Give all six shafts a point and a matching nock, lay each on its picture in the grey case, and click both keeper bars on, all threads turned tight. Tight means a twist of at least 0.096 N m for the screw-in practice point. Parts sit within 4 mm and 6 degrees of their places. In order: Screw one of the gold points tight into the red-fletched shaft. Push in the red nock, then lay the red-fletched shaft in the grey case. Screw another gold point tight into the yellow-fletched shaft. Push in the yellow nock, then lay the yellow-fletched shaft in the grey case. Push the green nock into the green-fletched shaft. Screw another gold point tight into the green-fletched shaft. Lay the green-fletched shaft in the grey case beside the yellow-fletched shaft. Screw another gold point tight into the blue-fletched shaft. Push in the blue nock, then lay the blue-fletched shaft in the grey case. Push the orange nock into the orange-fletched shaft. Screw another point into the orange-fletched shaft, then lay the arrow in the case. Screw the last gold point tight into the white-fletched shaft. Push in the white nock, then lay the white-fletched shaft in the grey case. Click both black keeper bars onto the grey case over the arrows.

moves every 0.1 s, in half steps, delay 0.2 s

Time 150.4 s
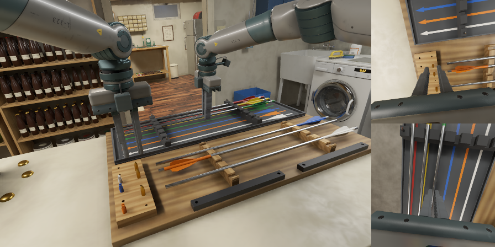C525 R517582445496600509534510406008e578496379 L463569366500600500594500535024e432475290

R501498496500500500510
hold
hold
R499496496
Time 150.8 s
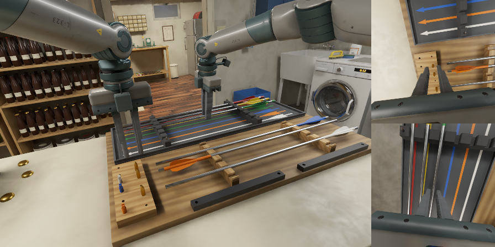C525 R517582445496600509534510406018e578496379 L463569366500600500594500535024e432475290

R499494496
R499490496
R499480494500500500503
R502460492
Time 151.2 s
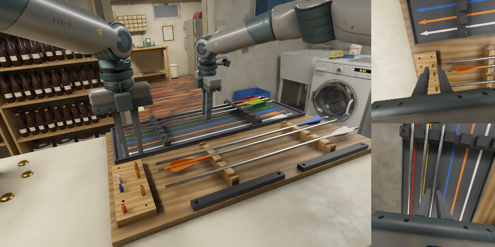C525 R517582445496600509534510406018e578496379 L463569366500600500594500535024e432475290

R509442482
R521432464499500498500
R540434440
R558448415495500497500
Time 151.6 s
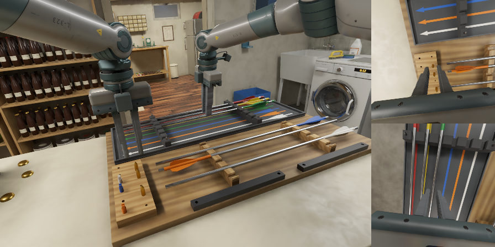C525 R518575444496600509534510406021e580493379 L463569366500600500594500535024e432475290

R573464394493500496503
R582480382493500496500
R584492374493500496500
R585502373490500498500
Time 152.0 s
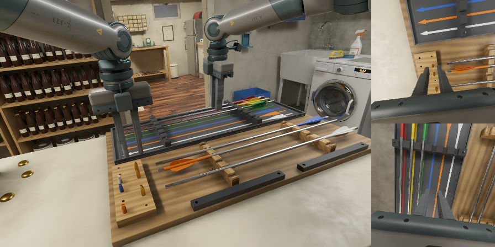C525 R527567431498600507534507406024e594483378 L463569366500600500594500535024e432475290

R582512374490500498500e607508485
R579520381490500498500
R569522395490500498500
R555520419
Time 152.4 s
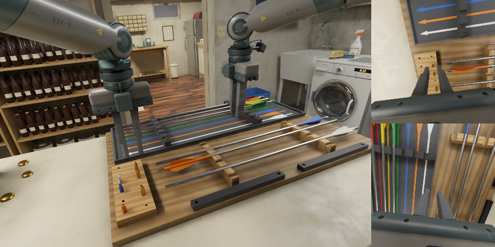C525 R541568411499600504534504406024e615479375 L463569366500600500594500535024e432475290

R537514443495500497500
hold
L499500498
hold
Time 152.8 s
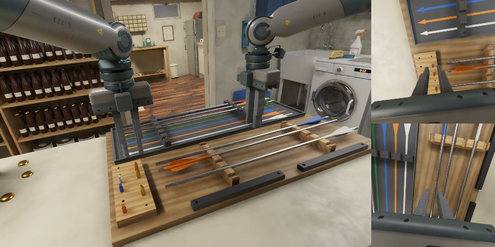C525 R549571398500600501534501406024e627481372 L463569366500600500594500535024e432475290

hold
R501498496
hold
R501506496 L499506496
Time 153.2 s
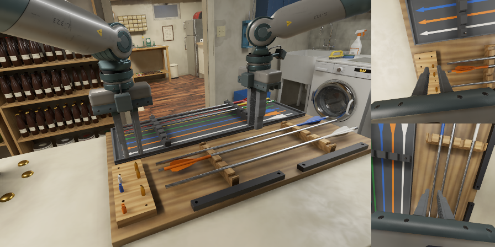C525 R550572398501600500534500406024e628481372 L463570366500600500594500535024e432475290

R499518496 L499518496
R499534496 L499536496500502500500
R499548496 L499548496
R499550496 L499550494
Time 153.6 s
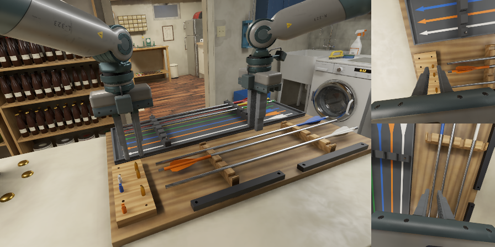C525 R550573397501600500534499406024e628482372 L463571366500600500594500535024e432476290

R501544496500500502500 L501542494
R501528496 L501530496
R500518498 L501518496
hold
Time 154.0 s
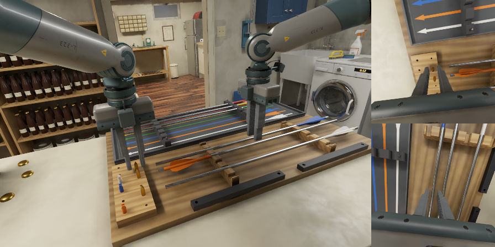C525 R550582397500600499534499406024e627486374 L463579366500600500594500534024e432480292

R499502498500500500477 L499502498500500500476
hold
hold
hold
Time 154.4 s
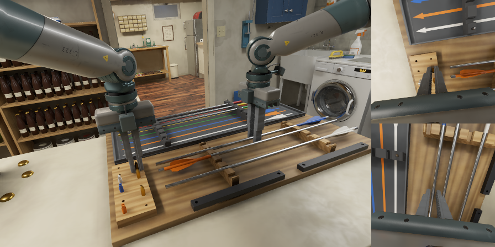C525 R550583398500600499534499406009e627487374 L463581366500600500594500534008e432482292

hold
R499492496 L499492496
R499484496 L499484496
R501468496 L501466496500494498500
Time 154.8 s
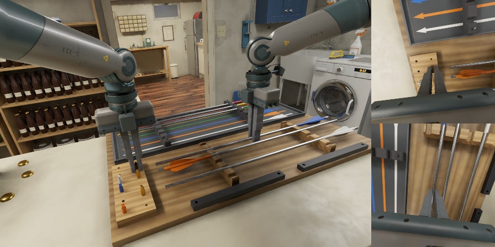C525 R550583398500600499534499406008e627487374 L463581366500600500594500534007e432482292

R501450496e501476494 L503448495501486494500
R506430493 L508436492502464484500
R513418491 L511432488500438473500
R520410486 L516436485497410460500
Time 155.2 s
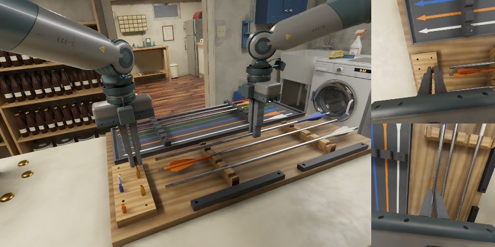C525 R550578397500600499534499406008e628485373 L463576366502600500592498538007e431479291

R529408482 L520438484493390451500e445490445
R534408479 L523442483487378443500e442492441
R536410478 L525442483478376439500e442498436
R539410477 L523440483469378435500
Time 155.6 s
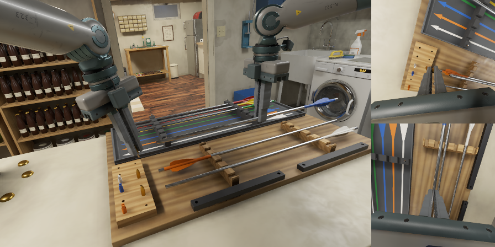C525 R554564396500600499534500406008e633480370 L466565364523597505559482579007e424476284

R539410477 L523440483461382433500
R539410477e531472475 L521438482452386428500
R536410478500500498500 L523438483444392427500
R537410476 L521436482435400422500
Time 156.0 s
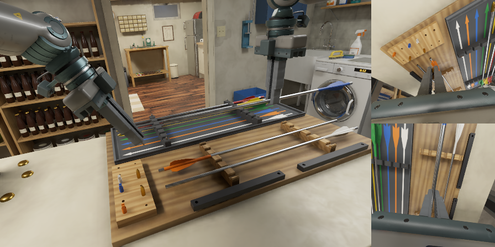C525 R560549392499600499534500406008e640476365 L470556361550585515487490599007e415475273

R539412477 L521436482429406421500
R536414478 L519436482422414417500
R534420479 L517434481416422415500
R529434482 L517434480410432414500
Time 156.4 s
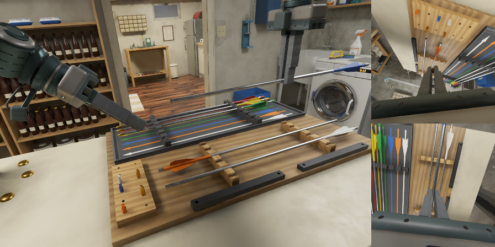C525 R566535389500600500534500406008e646472361 L474546359572565523441540571007e407477264

R520450486 L515434481406440413500
R513470491 L513436481406452413500
L513438481407462416500e485530486
L514440483412472421500e504492501
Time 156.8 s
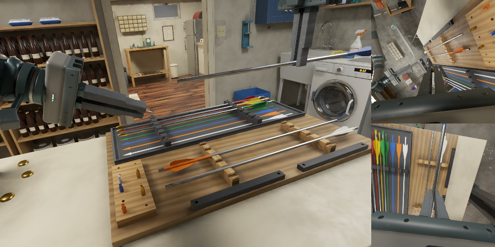C525 R571524387500600500534500406008e650470357 L477535356588539529456589513007e402482257

R501496496e496492499 L518444484417480426500e531448526
L523450491427484435500e552420548
L529460501443488449500e559422554
L533470508461492466500e553444552
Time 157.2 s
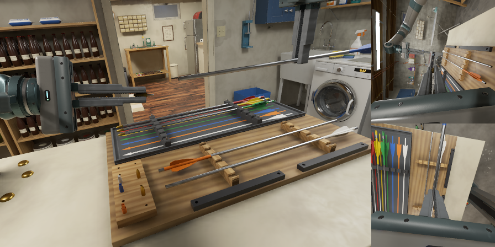C525 R571523386500600499534499406008e650470357 L479526353594512531501592461007e402481256

L533484510480494481500e538472540
L527492509
hold
hold
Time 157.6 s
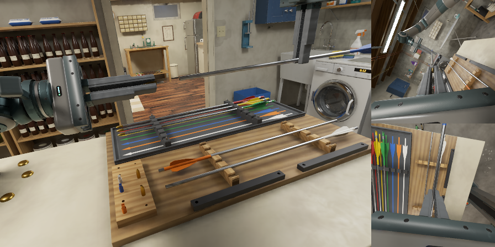C525 R572524386500600499534499406008e650469357 L485522355594500534520579443007e410470264

hold
hold
L501498496
hold
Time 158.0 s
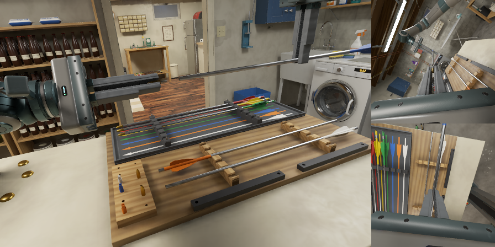C525 R571523386500600499534499406008e650469357 L486522355594500534521579442007e411470265

hold
L499496496
hold
hold
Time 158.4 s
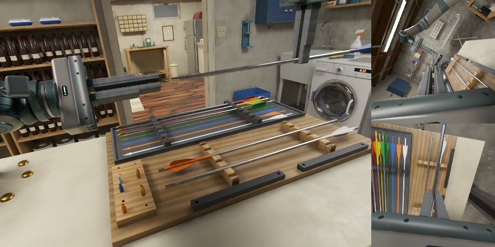C525 R571523386500600499534499406008e650469357 L486522355594500534521579442007e411470265

hold
L505498497
L510498500
L519500505
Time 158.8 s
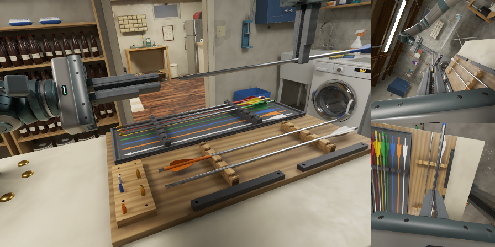C525 R571523386500600499534499406008e650469357 L486521355594500534521579442007e411470265

L527500509
L529500509
L529498507
L525498506
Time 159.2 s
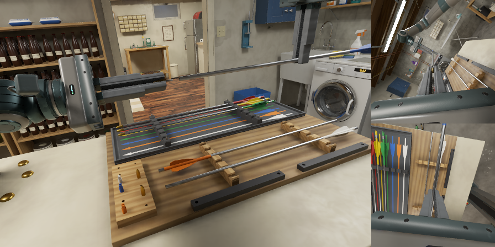C525 R571523386500600499534499406008e650469357 L489522356594500534521579442007e412470266

L523498506
L519498505
L516496502508500502500
L509496498546500515500e481534495
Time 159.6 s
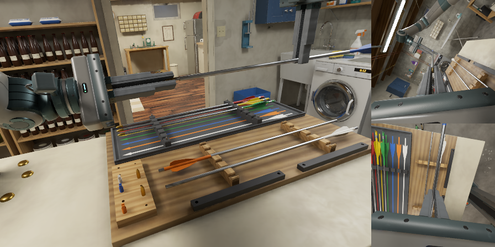C525 R571523386500600499534499406008e650469357 L494522358594500534521579442007e413470268

L505498497591500533500e463556483
L503498497627500546500e449582473
L501498496642500551500e451590474
L501498496648500553500
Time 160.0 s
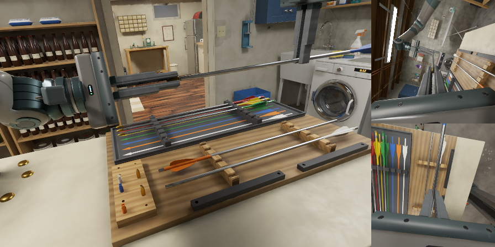C525 R572523387500600499534499406008e650469357 L495522359594500534512594469007e411474267

L503498497647500555500
L503498497649500555500
L503498497649500555500
L502498499650500553500
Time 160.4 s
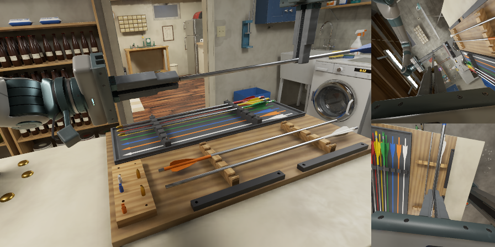C525 R572523386500600499534499406008e650469357 L495522358594500534482586548007e403488262

L502498499648502553500
L502498499648500553500e490572491
L503498497648500553500
L503498497650500553500
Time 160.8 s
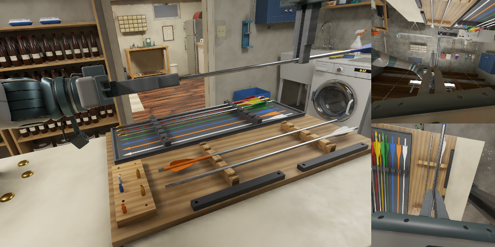C525 R572523386500600499534499406008e650469357 L495522359594500534466513593007e399500259

L503496497650500553500
L503498497650500553500
L503498497648500553500
L503500497648500553500e508576500
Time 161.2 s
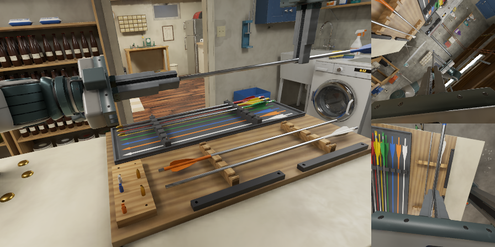C525 R572523386500600499534499406008e650470356 L495521359594500534476430567007e398512258

L503498497648500553500
L503498497650500553500
L503500497650502553500e518572509
L503500497650502553500
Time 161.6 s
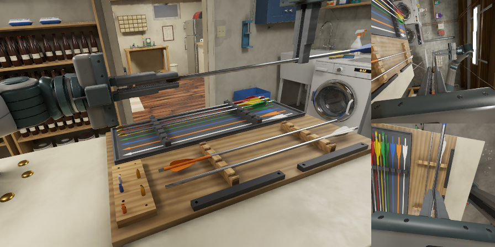C525 R572523386500600499534499406008e650469356 L495521358594500534503400491007e399524257

L502500499648500553500
L503500497648500553500
L503498497640500551500
L503498497602502537500
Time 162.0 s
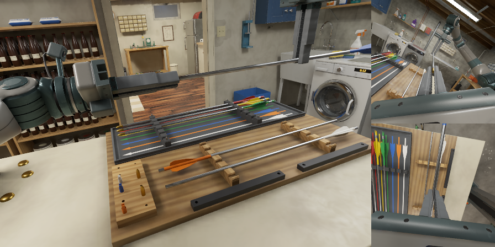C525 R572523386500600499534499406008e650469357 L495522359594500534529446421007e401535257

L503498497557502520500
hold
hold
hold
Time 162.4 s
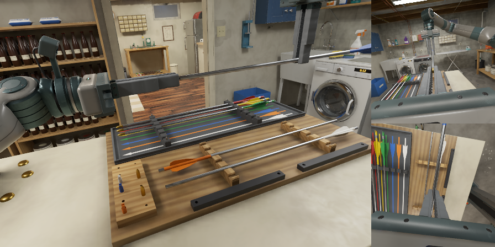C525 R572523386500600499534499406008e650469357 L495521358594500534534500406007e405545258

hold
L503500497455500483511
L503500497407500467500e482450500
L503498497369500454500
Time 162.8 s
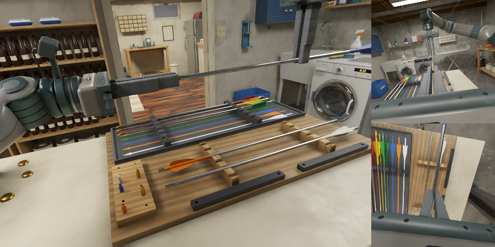C525 R572523386500600499534499406008e650469357 L495521358594500534534501406007e405545258

L499498498358500449500
L499498496354500448500
L497498497352500447500
L497498497352500447500
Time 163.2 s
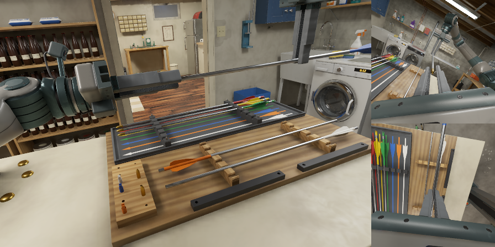C525 R571523386500600499534499406008e650469357 L496522358594500534525432431018e402536257

L497498497352500447500e489424503
L499498498354500448500
L499498496354500448500
L499500496354500448500
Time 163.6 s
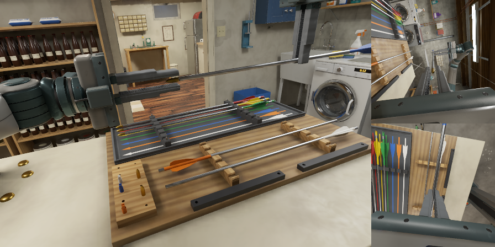C525 R571523386500600499534499406008e650469357 L495521359594500534497400507018e399525257

L499498496354500448500
Re495500503 L499498498354500448500e505422512
L499498498354502448500
L499498498354502448500
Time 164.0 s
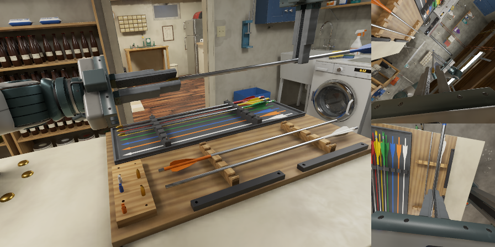C525 R571523386500600499534499406008e650469357 L495522358594499534471444578018e398513257

L499498498352502447500
L499498498352500449500
L499498496354500450500
L499498496354500448500e525428523
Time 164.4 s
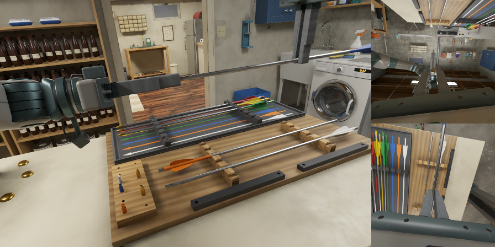C525 R571523386500600499534499406008e650469357 L495522358594499534468530590018e399501259

L499498496354500448500
L499498498354500448500
L499498498354500448500
L499498498362500450500
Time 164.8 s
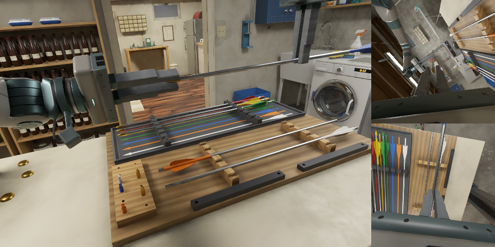C525 R571523386500600499534499406008e650469357 L495522358594500534488593534018e403489262

L499498496370500452500e540442530
L499498496428500474500e533456525
L499498496513500505482
L499498498589500532500
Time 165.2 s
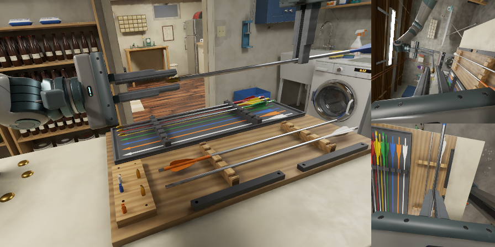C525 R571523386500600499534499406008e650469357 L495522358594500534515590458018e408478265

L499498498629500546500e472552487
L497498497644500552500
L499498496648500553500
L501498496648500553500
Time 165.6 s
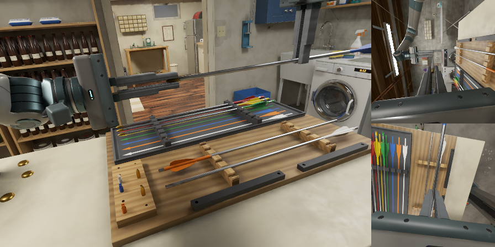C525 R571523386500600500534499406008e650469357 L495522358594500534500600501008e407480265

L501498496648500553500e477568486
L499498496648500553500
L499498496648500553500
L499498498648500553500
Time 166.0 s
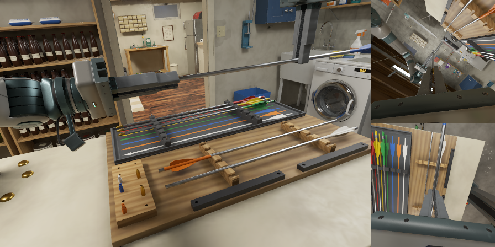C525 R572523386500600499534499406008e650469357 L495522358594500534473561574008e402490261

L499498498648500553500
L499498498648500553500
Re493498504 L501498496646500552500e495570495
L501498496646500552500
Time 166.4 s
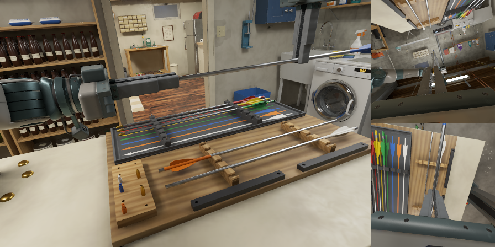C525 R571523386500600499534499406008e650469357 L495522358594500534467476591008e399502259

L501498496646500552500
L501498496648500553500
L499498498648502553500
L499498498648502553500e510570502
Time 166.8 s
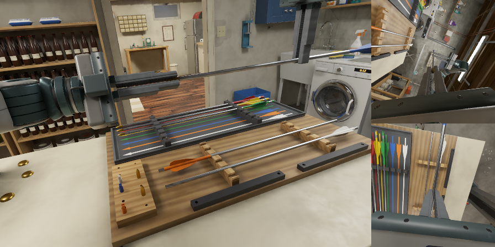C525 R571523386500600499535499406008e650469357 L495522358594500534486409540008e398514257

L500498498646502552500
L501498496646500552500
L501498496648500553500
L501498496648500553500
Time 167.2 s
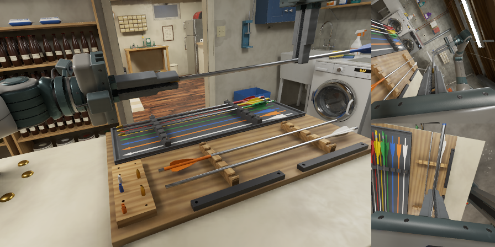C525 R571523386500600499534499406008e650469357 L495522358594500534516411458008e399525257

L499498496646502552500e526574511
L499498498618502541500
L499498498572502526500
hold
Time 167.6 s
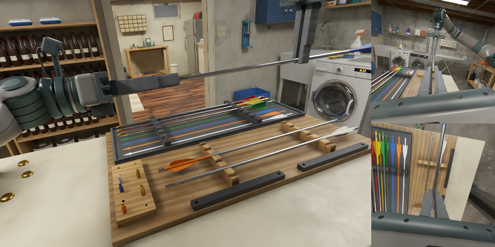C525 R571523386500600499534499406008e650469357 L495522358594500534534479408008e402538257

hold
hold
hold
L501498496453500482510
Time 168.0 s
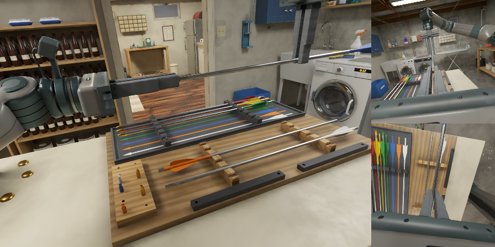C525 R571523386500600499534499406008e650469357 L495522358594500534534502406008e404542258

L501498496408500465500e484454498
L501498496371500454500
L501498496358500449500
L499498498354500448500
